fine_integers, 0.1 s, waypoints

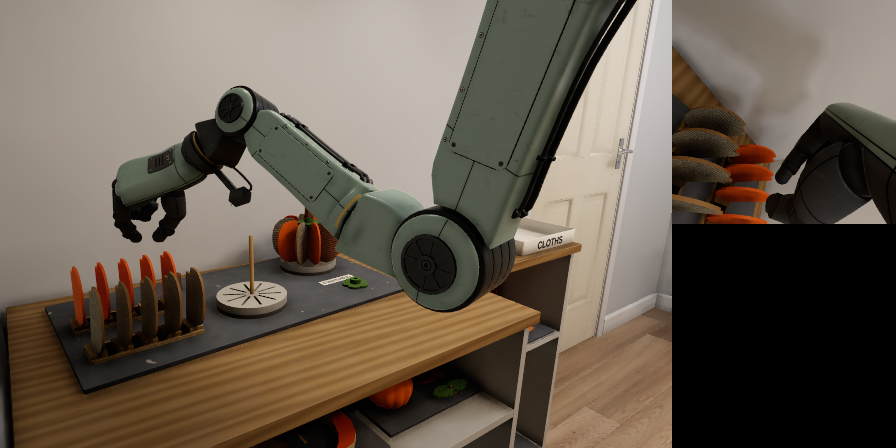R 641 195 188, 59 -8 -81, 26 96 10, 4, tips 19 39 148, 21 73 150, 8 53 90, -13 48 79. Base. Camera -109 386 386, 77 -59 -24, -60 -80 2
64072,19513,18774,3766,24808,160,419,1948,3944,14829,2105,7289,15014,809,5257,8990,-1332,4803,7928,0,0,0

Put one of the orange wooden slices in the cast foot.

64124,24472,18256,2264,24624,1223,356,1937,3966,14824,2168,7314,15021,807,5259,9003,-1335,4802,7938,0,0,-11
